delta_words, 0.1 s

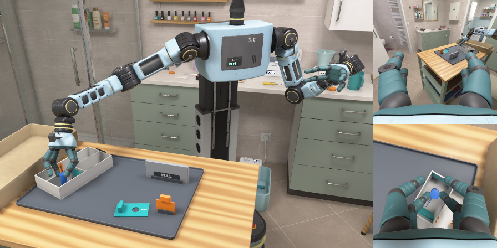R -428 604 890, -4 85 -53, -100 -1 5, 35, tips 19 -25 131, 19 25 131, -19 16 134, -19 -15 133. L 498 366 1122, -78 7 -63, -63 0 78, 112, tips 19 66 131, 19 -66 131, -19 -66 131, -19 66 131. Base. Camera 687, 0 43 90, 100 1 0

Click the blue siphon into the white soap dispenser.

R down 4 open 1t500500500i500501501m500480492r500520492 L right 0 tipaway 0 B500500500
